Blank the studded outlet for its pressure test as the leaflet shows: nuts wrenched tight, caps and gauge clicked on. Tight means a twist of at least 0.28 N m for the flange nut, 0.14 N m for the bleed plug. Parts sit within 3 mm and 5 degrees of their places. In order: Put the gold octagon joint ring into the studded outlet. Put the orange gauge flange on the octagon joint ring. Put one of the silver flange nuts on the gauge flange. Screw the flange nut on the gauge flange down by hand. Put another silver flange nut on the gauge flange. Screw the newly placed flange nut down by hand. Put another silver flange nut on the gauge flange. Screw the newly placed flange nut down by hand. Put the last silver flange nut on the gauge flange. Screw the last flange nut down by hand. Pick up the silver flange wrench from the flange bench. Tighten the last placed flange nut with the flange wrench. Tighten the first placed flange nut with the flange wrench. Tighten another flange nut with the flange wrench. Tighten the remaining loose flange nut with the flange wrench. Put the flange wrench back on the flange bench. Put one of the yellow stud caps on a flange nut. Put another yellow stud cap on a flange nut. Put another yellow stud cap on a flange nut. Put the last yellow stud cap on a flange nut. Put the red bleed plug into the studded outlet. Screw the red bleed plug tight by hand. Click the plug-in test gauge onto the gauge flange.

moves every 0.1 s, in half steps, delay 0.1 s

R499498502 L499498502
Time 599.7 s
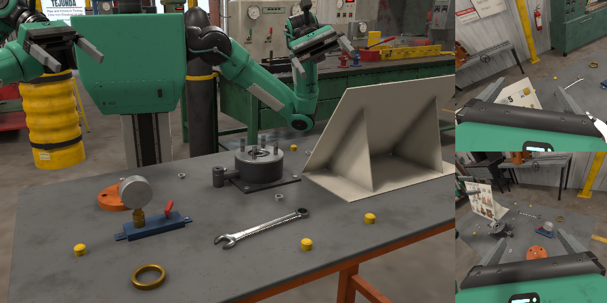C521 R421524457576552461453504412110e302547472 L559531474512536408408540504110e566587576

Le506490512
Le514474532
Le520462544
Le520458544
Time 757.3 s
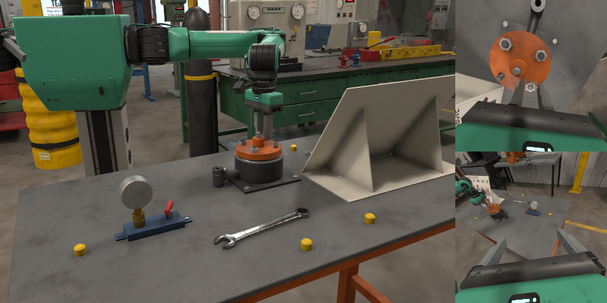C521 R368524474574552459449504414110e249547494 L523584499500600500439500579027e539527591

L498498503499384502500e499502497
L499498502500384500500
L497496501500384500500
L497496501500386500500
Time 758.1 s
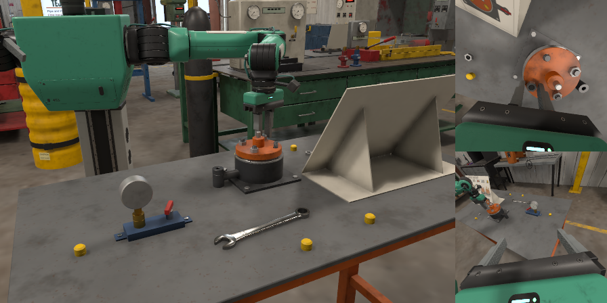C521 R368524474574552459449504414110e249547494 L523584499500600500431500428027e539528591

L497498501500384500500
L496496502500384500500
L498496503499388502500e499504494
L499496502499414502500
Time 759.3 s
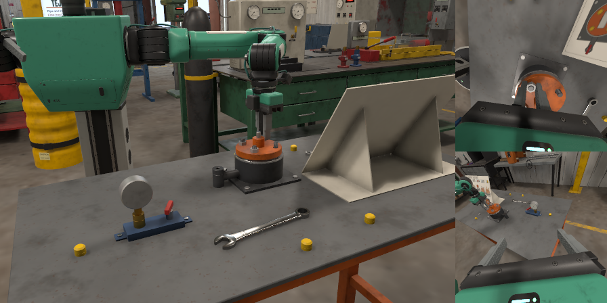C521 R368524474574552459449504414110e249547493 L524584498500600500544500410018e539527591

L498498503501612498500
Re499502502 L497498505499616497500e499506497
L497498505498618499500
L497498505500618500500
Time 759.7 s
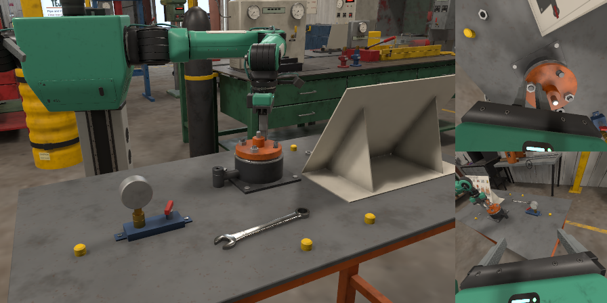C521 R368524473574552459449504414110e249547493 L524584498500600500469500405018e539527591

L497498505501618498500
L497498505501618498500
L497498505501618498500
L497498505501618498500
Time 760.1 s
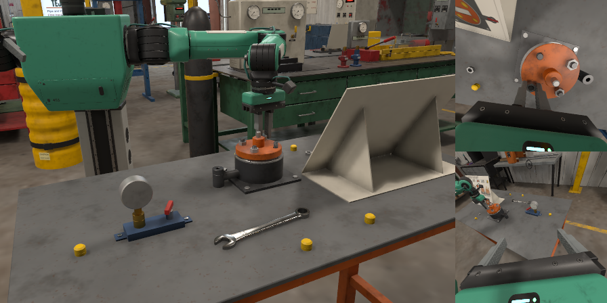C521 R368525473574552459449504414110e249547494 L523584498500600500408500462018e539527591

L498498506501618498500e497506498
L498498506501618498500
L498498506501618498500
L499498504499618497500
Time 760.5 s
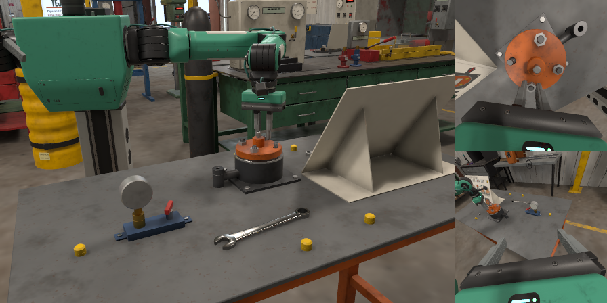C521 R368525473574552459449504414110e249547493 L523584498500600500411500545018e539528591

L499498504499618497500
L499498504499618497500
L499498504499618497500
Re499502502 L499498504499618497500e499504497
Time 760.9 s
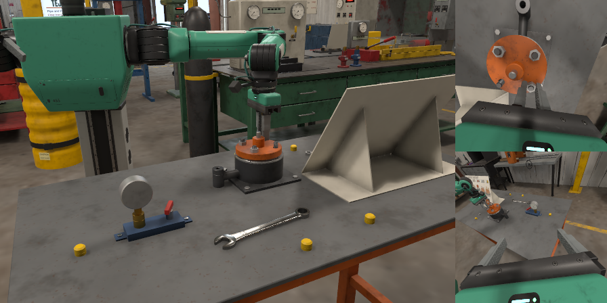C521 R368524474574552459449504414110e249547493 L523584498499600500476500597018e539527591

L499498504499618497500
L499498504499618497500
L499498504499616497500
L501498503499616497500
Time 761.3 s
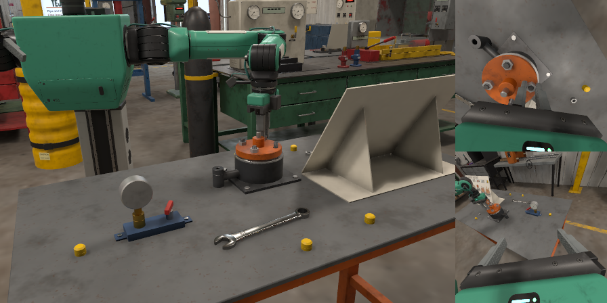C521 R368524474574552459449504414110e249547494 L523584498499600500558501581018e539527591

L499498502499612497500
L499498502499586497500e499504494
L499498502499558497510
L498498503500530500509
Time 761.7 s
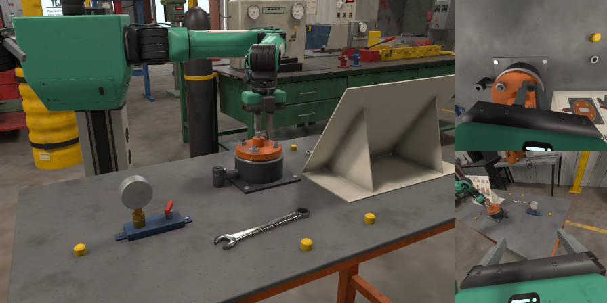C521 R368524474574552459449504414110e249547493 L523584498500600500598500518018e539527591

L498498503500510500500
hold
hold
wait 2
L499498502500462500500
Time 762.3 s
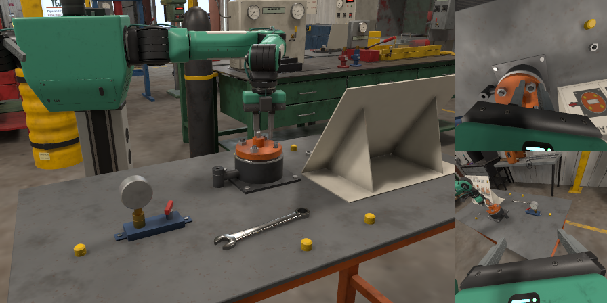C521 R368524474574552459449504414110e249547493 L523584499500600500600500505027e539527591

L499496502500422500500
L497496501500398500500
L496498502499390502500
L498498503499386502500
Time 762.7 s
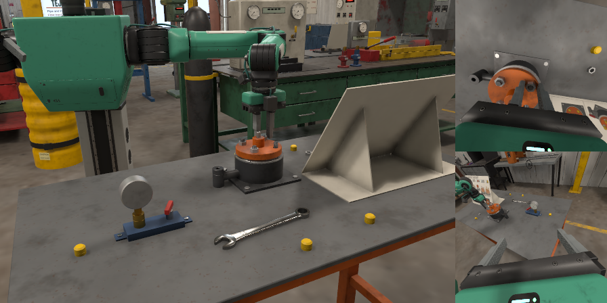C521 R368524474574552459449504414110e249547493 L523584499500600500587500550027e539527591

Re499502502 L499498502500384500500e499506497
L499498502500384500500
L498496499499384502500
L498500503499384502500
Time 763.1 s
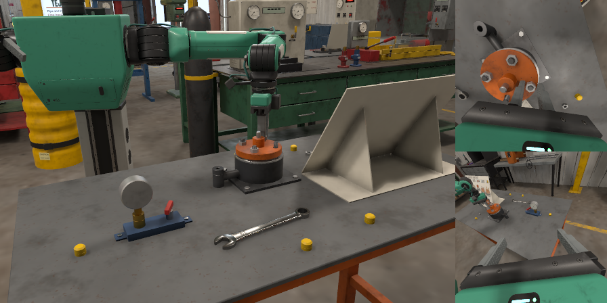C521 R368524474574552459449504414110e249547493 L523584498500600500520500598027e539528591

L498496503500384500500
L498496503500384500500
L497496501499386502500
L497498501499384502500e497504498
